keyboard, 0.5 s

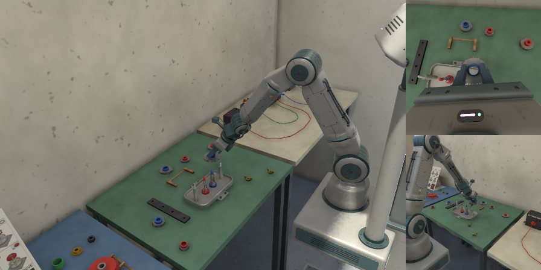R -23 824 1258, -56 77 30, 46 -1 89, 31. Base. Camera 970, -4 50 86, 100 7 0

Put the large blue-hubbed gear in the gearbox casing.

> a17 f9 s61 q5 x31
